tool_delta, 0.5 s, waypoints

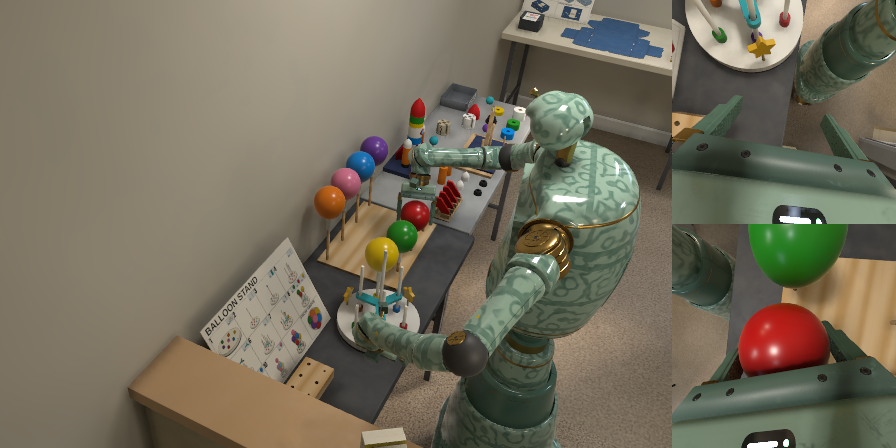R 309 1346 1724, -7 90 -44, -99 -1 13, 95. L 178 1355 1160, 24 87 43, 87 0 -49, 110. Base. Camera 1497, 2 62 78, 100 -4 0

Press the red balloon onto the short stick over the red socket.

R524497462500500500490 L500500500501501500500 B500500500
